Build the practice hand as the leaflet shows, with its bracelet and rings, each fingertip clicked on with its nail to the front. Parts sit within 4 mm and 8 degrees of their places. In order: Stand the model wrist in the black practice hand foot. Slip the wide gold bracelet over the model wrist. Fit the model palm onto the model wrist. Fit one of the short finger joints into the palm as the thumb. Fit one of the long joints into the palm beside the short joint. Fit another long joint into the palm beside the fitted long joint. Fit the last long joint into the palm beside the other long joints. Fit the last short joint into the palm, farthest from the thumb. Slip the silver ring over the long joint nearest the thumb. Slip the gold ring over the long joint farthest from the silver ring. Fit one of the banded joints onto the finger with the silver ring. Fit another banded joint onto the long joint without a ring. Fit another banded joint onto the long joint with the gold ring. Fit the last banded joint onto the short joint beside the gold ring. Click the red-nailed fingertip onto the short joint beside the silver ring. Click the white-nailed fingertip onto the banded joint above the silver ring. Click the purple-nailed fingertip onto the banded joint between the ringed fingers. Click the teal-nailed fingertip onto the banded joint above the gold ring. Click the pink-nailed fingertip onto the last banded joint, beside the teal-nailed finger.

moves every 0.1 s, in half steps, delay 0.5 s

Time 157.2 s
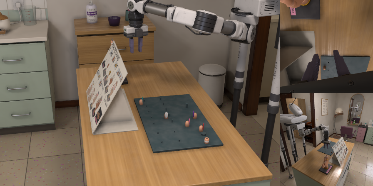C525 R499656686499600500589501545032e572603632

R570532393500478500500e605516462
R570532391500478498500e603516470
R566532389500478498500e601522476
R564532387500478500500e596520484
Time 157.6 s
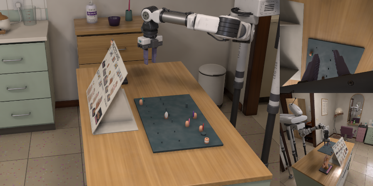C525 R514662667500600500582500557032e588605622

R562532387500478500500e590520490
R560530385500478500500e580518496
R556532385500478500500e572520500
R556532383500478498500e562520501
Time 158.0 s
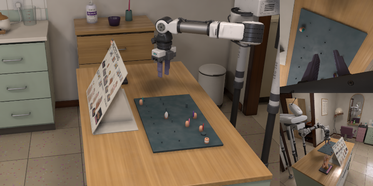C525 R530669642500600500570500571032e615609612

R554532383498478498500e554518503
R553530381498478500500e544518503
R549532381500478500500e530524501
R547530379500478500500e522522500
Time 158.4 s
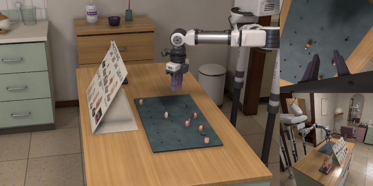C525 R541675621499600500560500580032e629612611

R545532379498478500500e510526498
R541532381498478500500e502524498
R534532395498482500500e490520496
R526532415498486500500
